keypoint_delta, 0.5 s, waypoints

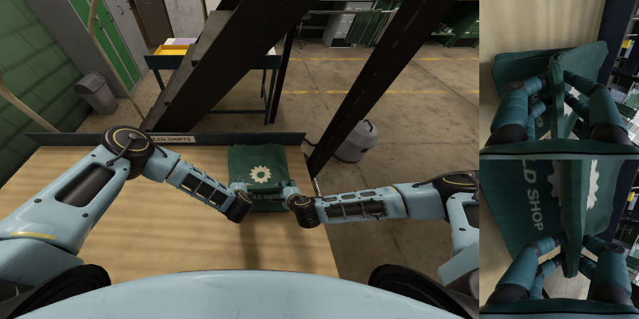R 189 631 285, -1 77 64, -1 -64 77, 3, tips 18 7 126, 19 26 130, -19 25 130, -19 7 126. L -6 620 297, 0 76 64, -1 -64 76, 4, tips 19 9 129, 19 -11 128, -19 -9 128, -19 10 129. Base. Head 0 54. Camera 749, 0 81 58, 100 0 0

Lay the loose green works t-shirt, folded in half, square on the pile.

R501530467500498504500503497t501517488i500465484m500466484r500525477 L501530467500503497499497504t500479488i500530481m500529480r500468478 B500500500 E499500
